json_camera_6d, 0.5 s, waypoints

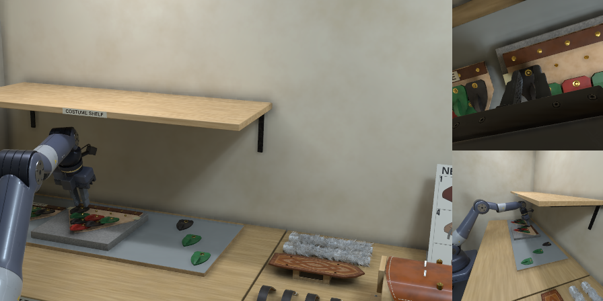R -433 153 1815, 9 82 57, 95 10 -30, 21. Base. Camera 684, 3 -97 -25
{"arm": {"position": [-0.433, 0.153, 1.815], "rotation": [0.302, -0.565, 0.768, 0.949, 0.104, -0.297], "gripper": 0.021}, "base": [0.000, 0.000, 0.000]}

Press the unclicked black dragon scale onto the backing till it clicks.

{"arm": {"position": [-0.432, 0.170, 1.826], "rotation": [0.302, -0.588, 0.750, 0.949, 0.110, -0.295], "gripper": 0.021}, "base": [0.000, 0.000, 0.000]}
